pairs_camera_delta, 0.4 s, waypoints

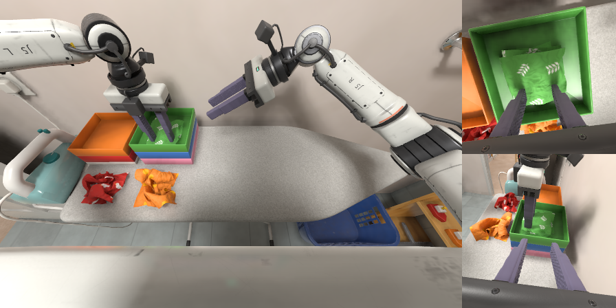R -50 -130 434, -82 33 47, 0 -82 57, 44. L -217 -54 483, 1 58 82, 100 2 -3, 48. Base. Head 0 55. Camera 1343, 0 -57 -82

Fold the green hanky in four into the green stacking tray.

R: position x=+0 y=+0 z=+0 | L: position x=-1 y=-13 z=-14 rotation rx=+0.0 ry=-0.4 rz=+0.3 grip=-1 | base forward=+0 left=+0 turn_left=+0.0 | head pan=-0.1 tilt=-0.1
